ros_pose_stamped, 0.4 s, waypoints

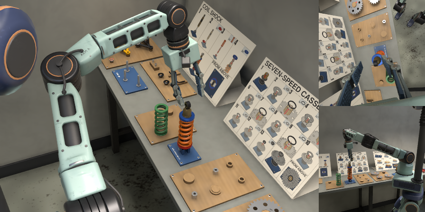R 598 -20 272, 4 -24 -97, -73 66 -20, 62. Base. Camera -369 -291 1053, 72 28 -64, 37 -93 1
pose: {position: {x: 0.5977, y: -0.0196, z: 0.2719}, orientation: {x: 0.397, y: -0.909, z: 0.121, w: 0.030}}
gripper: {position: 0.0616}
base: {forward: 0.0000, left: 0.0000, turn_left: 0.000}

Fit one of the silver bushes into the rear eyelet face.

pose: {position: {x: 0.5789, y: -0.0581, z: 0.2404}, orientation: {x: 0.580, y: -0.765, z: 0.265, w: 0.086}}
gripper: {position: 0.0310}
